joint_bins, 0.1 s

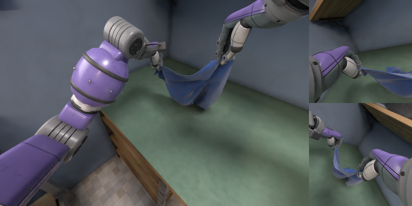R joints 119 46 -50 120 63 -100 54, 525 -142 281, 17 2 -98, 98 12 18, 0, tips 15 42 123, 21 55 125, 4 52 124, -12 49 122. L joints 89 14 -31 101 25 -85 37, 650 29 188, 29 -25 -92, -94 10 -32, 0, tips 15 -43 122, 21 -55 125, 4 -55 124, -12 -52 122. Torso joints 323. Base. Head 5 42. Camera 197 7 410, 74 7 -67, 9 -100 0

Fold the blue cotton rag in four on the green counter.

127 131 129 132 128 128 130 0 128 128 128 128 128 128 128 128 128 128 128 128 136 126 130 121 134 125 123 0 128 128 128 128 128 128 128 128 128 128 128 128 128 128 128 128 128 128
